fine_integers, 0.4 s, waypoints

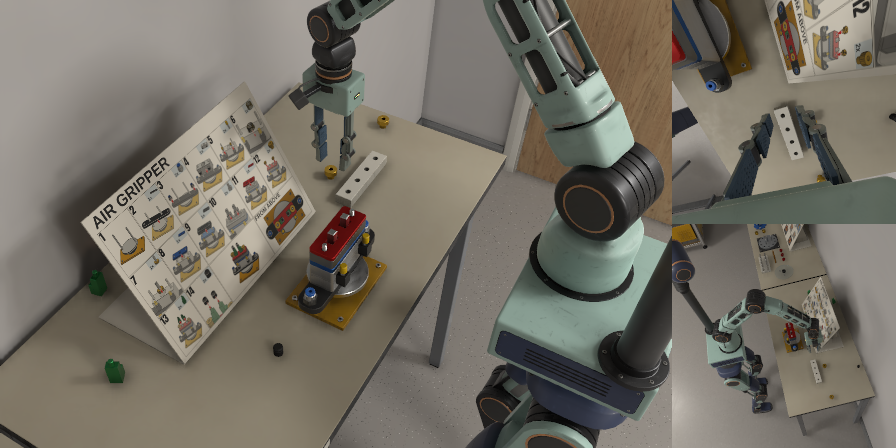R 523 -128 141, -1 1 -100, 100 -4 -1, 40. Base. Camera -3 801 1054, 34 -61 -72, -87 -50 1
52298,-12786,14104,-22541,-21665,80,4017,0,0,0

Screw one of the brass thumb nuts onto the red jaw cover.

57007,-20217,6385,-22854,-21567,-35,4017,-2,-2,-1
